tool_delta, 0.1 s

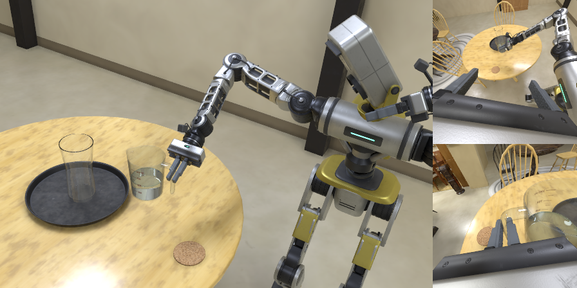R -74 896 1141, -40 43 -81, -91 -4 42, 10. L 438 553 1003, -79 55 29, 52 33 79, 110. Camera 1852, 4 55 83, 100 -7 0

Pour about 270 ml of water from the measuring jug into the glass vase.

R532525537484501506490 L500500499
